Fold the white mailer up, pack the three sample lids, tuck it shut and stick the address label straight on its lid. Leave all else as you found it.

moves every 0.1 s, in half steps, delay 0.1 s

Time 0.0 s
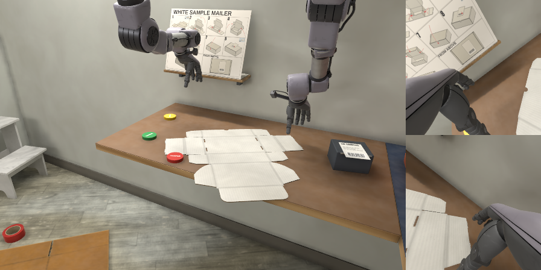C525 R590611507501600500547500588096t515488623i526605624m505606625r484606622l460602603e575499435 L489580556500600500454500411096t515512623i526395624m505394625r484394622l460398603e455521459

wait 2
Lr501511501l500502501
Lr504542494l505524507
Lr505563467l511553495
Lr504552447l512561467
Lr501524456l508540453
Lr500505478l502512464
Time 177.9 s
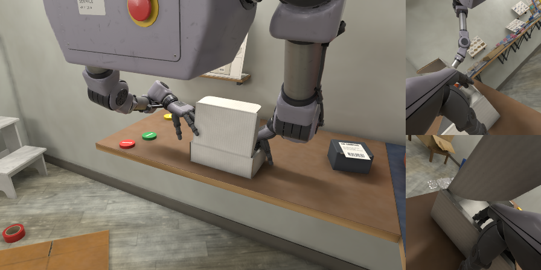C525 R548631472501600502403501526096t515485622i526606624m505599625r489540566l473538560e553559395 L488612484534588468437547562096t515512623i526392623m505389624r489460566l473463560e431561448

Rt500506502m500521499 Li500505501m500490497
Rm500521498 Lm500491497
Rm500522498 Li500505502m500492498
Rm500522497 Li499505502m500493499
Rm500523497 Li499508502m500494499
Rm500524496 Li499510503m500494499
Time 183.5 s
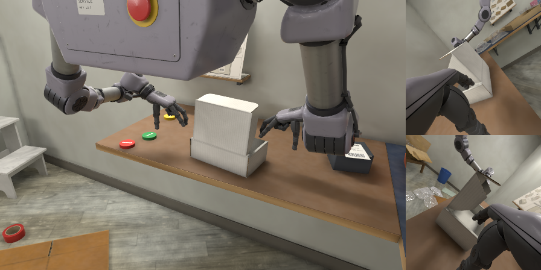C525 R566607465481598510412478542096t515488623i526606624m505606625r489540566l473538560e566561382 L470607496525596492408527527096t515512623i526395624m505393625r489460566l473463560e405560439

hold
hold
hold
hold
L502500500
R498502498
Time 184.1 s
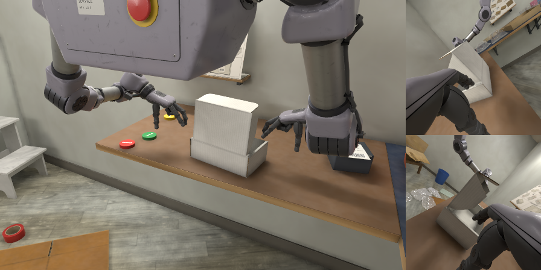C525 R567607464478597511413476543096t515488623i526606624m505606625r489540566l473538560e567561381 L469607497525597492407526527096t515512623i526395624m505393625r489460566l473463560e405560439

hold
hold
hold
R506498490498502500500 L475508463502504504500t500498501i499505501m500503500
R510498480498504498500 L448514423504510508500t500495501i499508501m500506500
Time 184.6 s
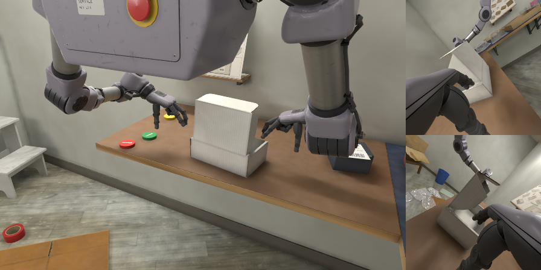C525 R567607463478597511413476543096t515488623i526606624m505606625r489540566l473538560e567562381 L469607497525597492407526527096t515512623i526395624m505393625r489460566l473463560e405560439

R509498470 L433522398504512510500t500492501m500509500
R507500470500504500500 L434520402504512510500i500505500m500505500
R511496476500506500500 L438520406504510508500i500503500m500505500
R509498474 L436520406502510510500m500504500
R507496472500504498500 L436520404502512510500
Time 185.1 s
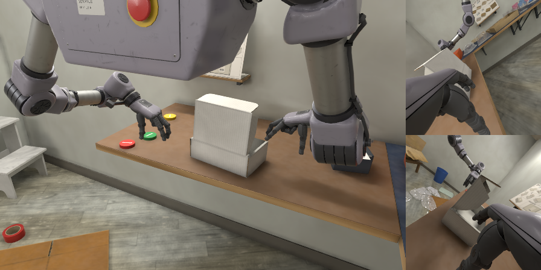C525 R570607457479597511415477547096t515488623i526606624m505606625r489540566l473538560e568563374 L454611475517598495408517536086t515505624i525404625m505401625r489460566l473463560e386556424

R509496474500504498500 L438518408504512508500
R509496476498504498500 L438518406504512508500t500500499
R509498474498504498500 L434520404502510510500t500499500i500502500m500502500
R509498474500504498500 L434520404502510510500t500493501i500504500m500504500r500500499l500500498
R509498474500504500500 L436520404502512510500t500499500i500501500m500501500r500499500l500500499
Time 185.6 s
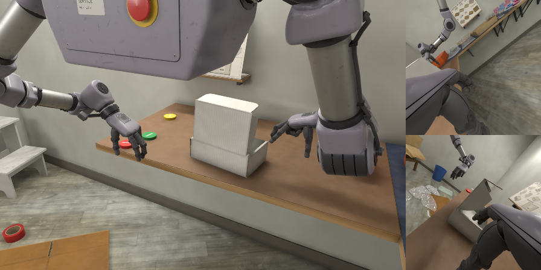C525 R572606451481598511416478550096t515488623i526606624m505606625r489540566l473538560e569565366 L437616451508600497411508545082t515503624i525405625m505405625r489460566l473463560e367541411

R511498474498504500500 L436520404504512510500t500499500i500499500m500499500r500500501
R509496476498504498500 L442518411504510508500t500502499r500500501l500500501
R506498484500504498500 L461512441502506506500
Li500499500
hold
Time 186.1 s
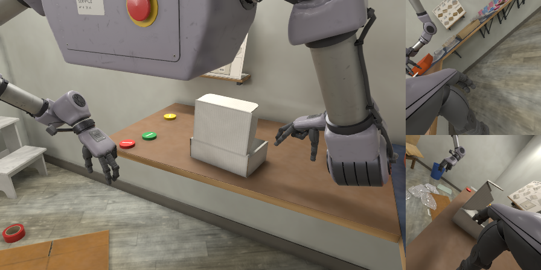C525 R574605444483598511418480553096t515488623i526606624m505606625r489540566l473538560e571565359 L422621429500600500415500553080t515501624i525406625m505406625r489460566l473463559e357524405

hold
hold
hold
L500500500 B501502498
R500500500 B501507491
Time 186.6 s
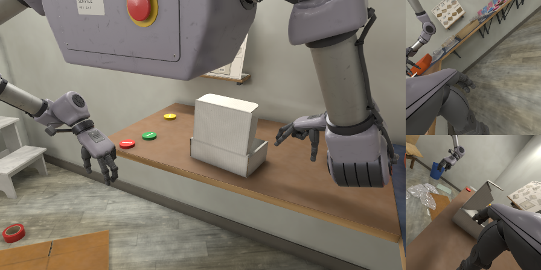C525 R574605444483598511418479553096t515488623i526606624m505606625r489540566l473538560e571565359 L422621429500600500415500553080t515501624i525405626m505406625r489460566l473462560e357524405

B501514480
B501522469
B502530458
B503537449
B504543440
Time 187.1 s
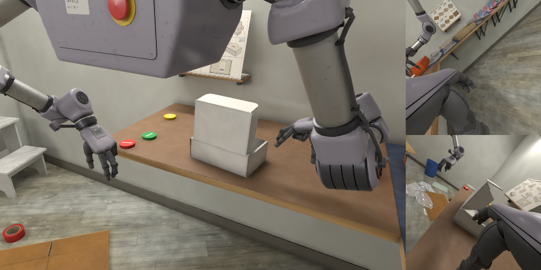C525 R573605441484598513422479560096t515488623i526606624m505606625r489540566l473538560e563565356 L421621438500600500420500560080t515501624i525405626m505406625r489460566l473462560e353524419

B505548433
B506553426
B507557421
B507559418
B508561415
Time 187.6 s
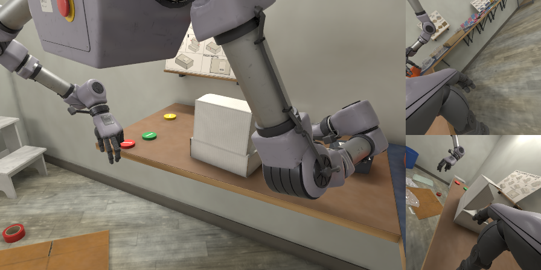C525 R568605432487598516439479577096t515488623i526606624m505606625r489540566l473538560e537565352 L419621465500600500437500577080t515501624i525405626m505406625r489460566l473462560e349524463

B508561414
B508561414
B507559417
B506556423
B505551429
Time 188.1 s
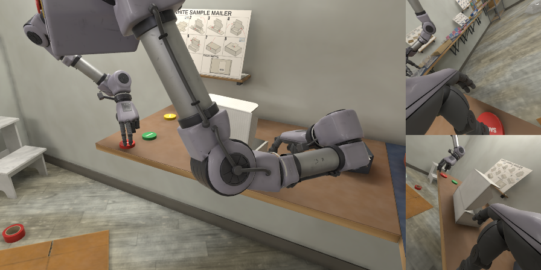C525 R558605422493598520465479591096t515488623i526606624m505606625r489540566l473538560e506565355 L427621499500600500463500593080t515501624i525405626m505406625r489460566l473462560e359524518

B505548433
B504542441
B503536450
B502528460
B502521471
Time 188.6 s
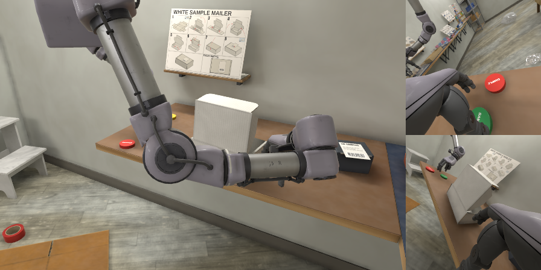C525 R550605417497598521486479597096t515488623i526606624m505606625r489540566l473538560e483565363 L438621522500600500484500599080t515501624i525405626m505406625r489460566l473462560e377524555

B501513482
B500506492
hold
hold
hold
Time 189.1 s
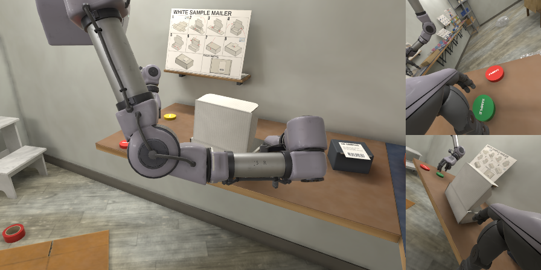C525 R547605416499598521492479598096t515488623i526606624m505606625r489540566l473538560e477565366 L442621527500600500490500600080t515501624i525405626m505406625r489460566l473462560e383524564

hold
hold
hold
L502526496t500499500i500501500
L504548492500498500500
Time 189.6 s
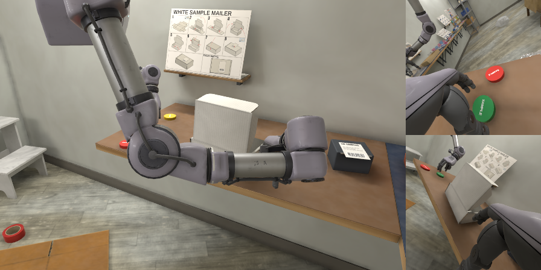C525 R547605416498598521492479598096t515488623i526606624m505606625r489540566l473538560e478565366 L442621527500600500490500600080t515501624i525405626m505406625r489460566l473462560e383524564

L504554488
L502544494
L502526500
L500510500
hold
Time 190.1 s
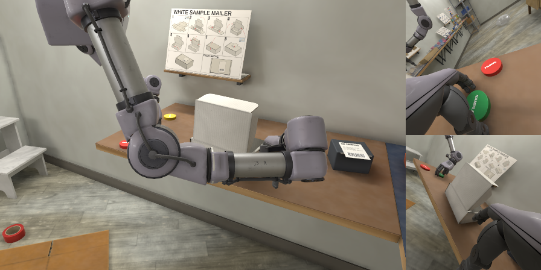C525 R547605416499598521492479598096t515488623i526606624m505606625r489540566l473538560e478565366 L443631525500600500489500599079t515500624i525406625m505406625r489460566l473462560e381537553

Lm500501500
Lt500497500i500501500m500502500
Lt500493500i500505500m500505500
Lm500505500
Lt500494500i500505500m500506500
Lt500494500i500505500m500505500
Lt500494501i500505500m500505501
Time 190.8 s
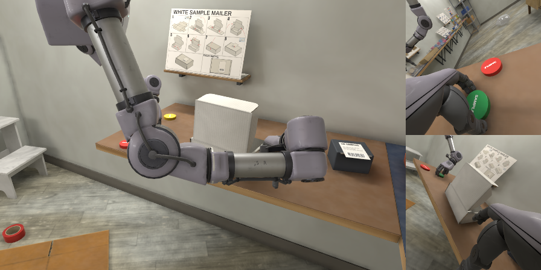C525 R547605416498598521492479598096t515488623i526606624m505606625r489540566l473538560e478565366 L443632525500600500489500599068t515494624i524411625m505409625r489460566l473462560e381537553

Li500505500m500505501
Lt500496500i500505500m500505500
Lt500502500i500500499m500505500
Li500499500m500505500
Lm500505500
hold
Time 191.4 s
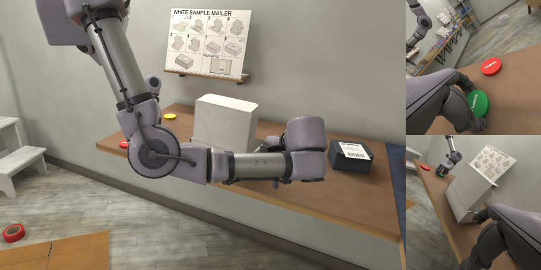C525 R547605416498598521492479598096t515488623i526606624m505606625r489540566l473538560e478565366 L443631525500600500489500599059t515490625i524416625m505416625r489460566l473462560e381537553

Li500501500m500500501
Lt500491500i500505500m500502500r500500499l500500499
Lt501483499i499509500m500506499r500500497l500500497
Lt501478497i499510499m500509498
Lt501480497m500510498r500500497
Lt501479497i499511499m500512498r500500497l500500498
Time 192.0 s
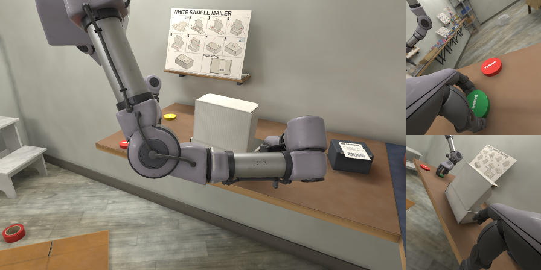C525 R547605416498598521492479598096t515488623i526606624m505606625r489540566l473538560e478565366 L443631525500600500489500599056t515489625i524418625m505418625r489460564l473462557e381537553

Lr500500497l500500498
Lr500500497l500500498
L500498500r500500497l500500498
L500480502
L500460502r500499497l500499498
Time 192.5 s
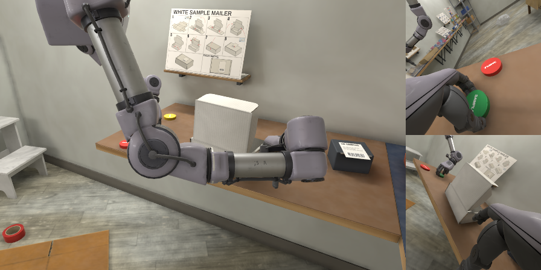C525 R547605416498598521492479598096t515488623i526606624m505606625r489540566l473538560e478565366 L443631525500600500489500599055t515488625i524418625m505418625r489460560l473462555e381537553

L500448502
L500450500
L500468498r500499499l500499498
hold
hold
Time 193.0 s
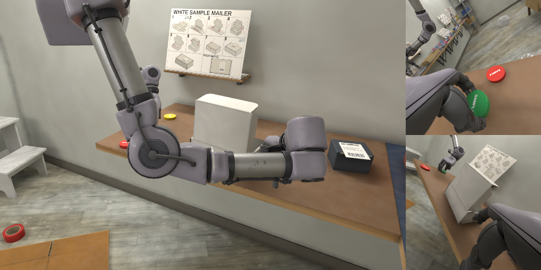C525 R547605416498598521492479597096t515488623i526606624m505606625r489540566l473538560e478565366 L443621526500600500489500599055t515488625i524418625m505419625r488459557l473462553e383525563

L500500500r500499499l500499499
L504494502
L516464504
L536436507
L566444512
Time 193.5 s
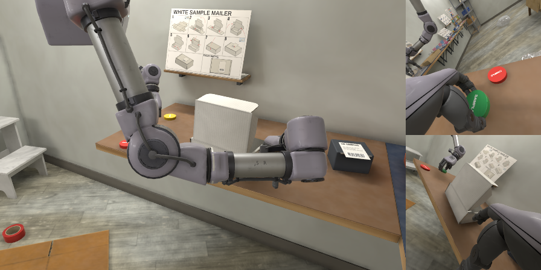C525 R547605416498598521492479598096t515488623i526606624m505606625r489540566l473538560e478565366 L444618526500600500489500599055t515488625i524418625m505419625r488457555l472460550e385523566

L594470516
L608488513
L612490517
L613490521
L612490515
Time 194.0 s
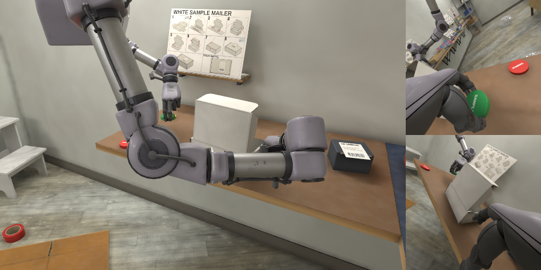C525 R547605416499598520492479598096t515488623i526606624m505606625r489540566l473538560e477565366 L466609529500600500489500599055t515488625i524418625m505419625r488457555l472460550e396533567

L606492497
L603494477
L595496454
L588498434
L580500424
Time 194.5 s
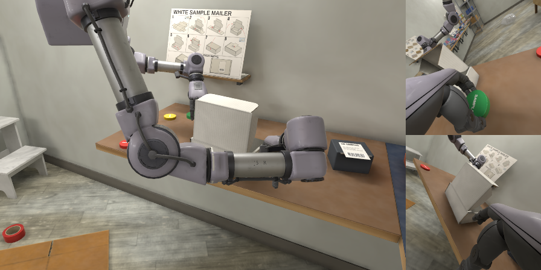C525 R547605416499598520492479598096t515488623i526606624m505606625r489540566l473538560e477565366 L494608527500600500489500599055t515488625i524418625m505419625r488457555l472460550e417556552

L578500424
L580500424
L582498422
L580498422
L582498422
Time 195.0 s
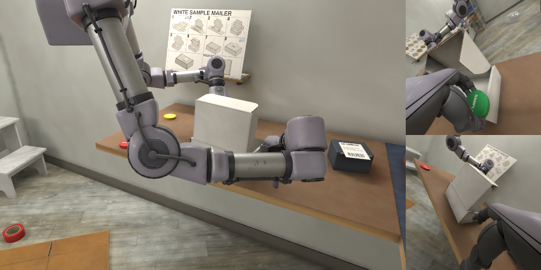C525 R547605416499598520492480598096t515488623i526606624m505606625r489540566l473538560e478565366 L514608507500600500489500599055t515488625i524418625m505419625r488457555l472460550e438568531

L580500424
L580500424
L574508426
L562520432
L531548453
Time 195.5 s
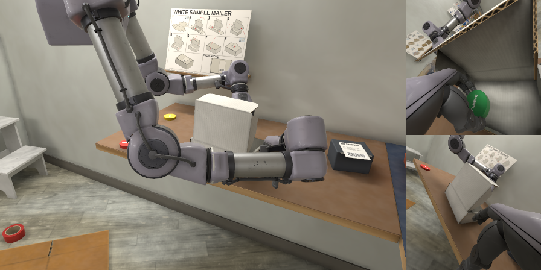C525 R547605416499598520492479598096t515488623i526606624m505606625r489540566l473538560e477565366 L535608487500600500490500599055t515488625i524418625m505419625r488457555l472460550e458569511

L505572472
L490582486
L492574494
L496562498
L500546500
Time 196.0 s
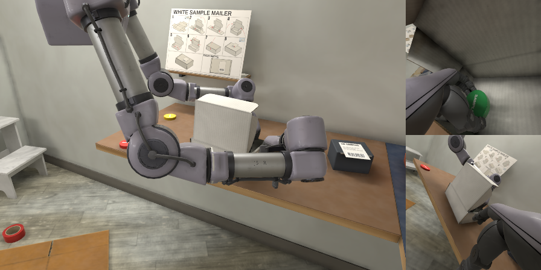C525 R547605416498598521492479598096t515488623i526606624m505606625r489540566l473538560e478565366 L538624479499600500490500599055t515488625i524418625m505419625r488457555l472460550e461568505

L500526502
hold
hold
hold
hold
